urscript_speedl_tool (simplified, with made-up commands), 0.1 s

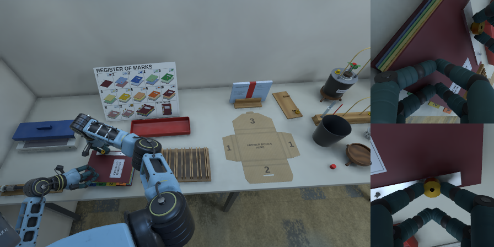R -418 839 468, 2 100 8, -97 0 25, 15, tips 18 -16 130, 19 16 131, -19 4 126, -19 -6 126. L -446 854 341, 48 73 49, 51 -69 52, 0, tips 19 9 131, 19 -3 126, -19 -2 126, -19 10 131. Base. Camera 909, -3 81 58, 100 3 0

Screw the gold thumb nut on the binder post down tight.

right: speedl(in_tool([0.003, -0.034, 0.001, 0.17, 0.01, 2.12]), a=5)
right: rq_move(254)
right: set_thumb([0.000, 0.000, 0.000])
right: set_index([0.000, 0.000, 0.000])
right: set_middle([0.000, 0.000, 0.000])
right: set_ring([0.000, -0.010, 0.010])
left: speedl(in_tool([0.000, 0.000, 0.000, 0.00, 0.00, 0.00]), a=5)
left: rq_move(254)
left: set_thumb([0.000, 0.000, 0.000])
left: set_index([0.000, 0.000, 0.000])
left: set_middle([0.000, 0.000, 0.000])
left: set_ring([0.000, 0.000, 0.000])
set_base([0.000, 0.000, 0.00])
